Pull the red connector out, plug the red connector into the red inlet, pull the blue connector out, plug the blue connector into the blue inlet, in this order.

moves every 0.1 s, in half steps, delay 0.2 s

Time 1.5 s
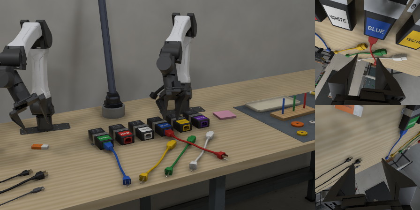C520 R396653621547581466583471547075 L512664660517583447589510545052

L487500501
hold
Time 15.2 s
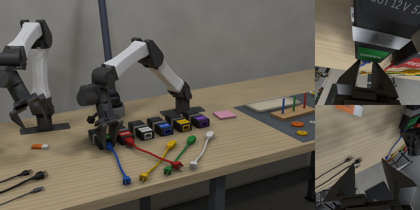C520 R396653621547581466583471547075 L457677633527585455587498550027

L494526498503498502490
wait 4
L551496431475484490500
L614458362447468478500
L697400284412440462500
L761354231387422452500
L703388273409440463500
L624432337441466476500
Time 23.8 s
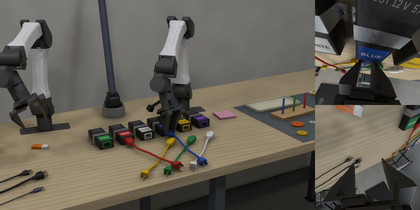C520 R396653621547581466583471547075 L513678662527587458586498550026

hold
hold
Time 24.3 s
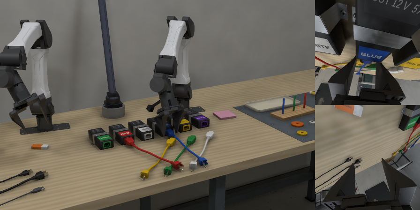C520 R396653621547581466583471547075 L513678662527587458586498550052

L514416522503496492500
L523392519500498490500
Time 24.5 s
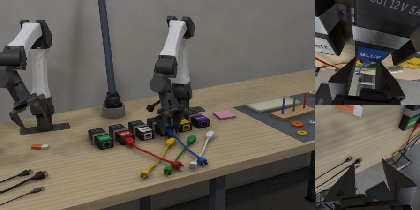C520 R396653621547581466583471547075 L513677663527588460586496550052

L535382520496500488500
L553392532496504485523
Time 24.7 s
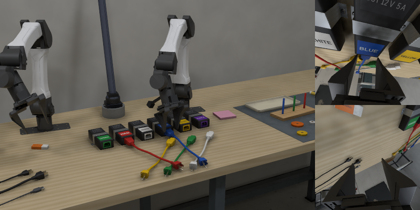C520 R396653621547581466583471547075 L514671663528587459586496550052

L574412552497506481500
L587430564495506479500
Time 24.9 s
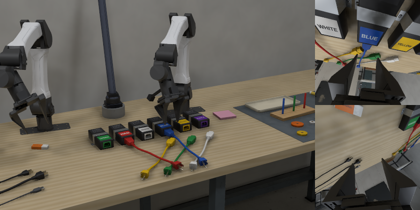C520 R396653621547581466583471547075 L515663663529585457586496551057

L590442563492504480500
L576464558494504484500
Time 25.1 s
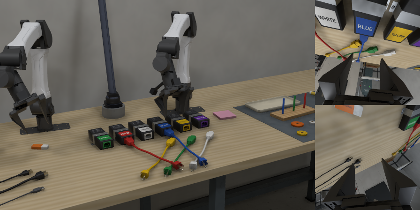C520 R396653621547581466583471547075 L520656666531583453586496551075

L553486549500502493500
L531498536
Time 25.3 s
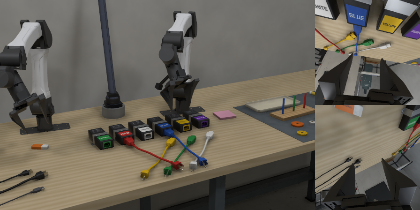C520 R396653621547581466583471547075 L526651669533579449586497551075

L513506526506504499500
L505510521507504500500
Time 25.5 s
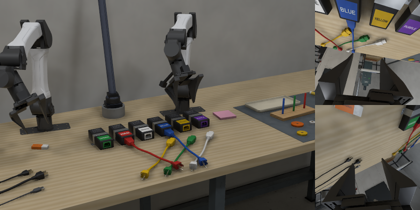C520 R396653621547581466583471547075 L529650671535578448585497552075

hold
L502510518
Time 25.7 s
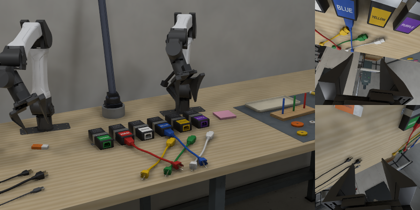C520 R396653621547581466583471547075 L530650671535578448586496551075

hold
hold
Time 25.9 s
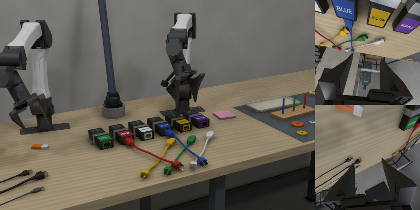C520 R396653621547581466583471547075 L530650671534578448586496551075

hold
hold
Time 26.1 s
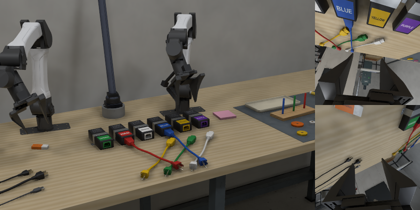C520 R396653621547581466583471547075 L530650671534578448586496551075

hold
hold
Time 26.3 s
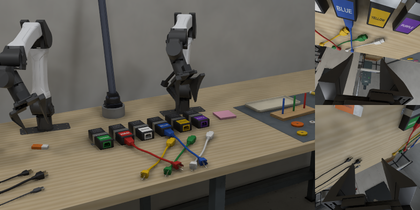C520 R396653621547581466583471547075 L530650671534578448586496551075

hold
hold
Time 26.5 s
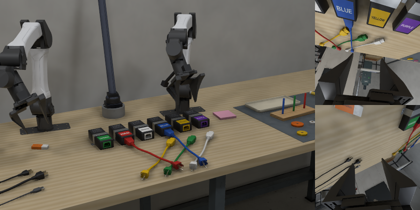C520 R396653621547581466583471547075 L530650671534578448586496551075

done
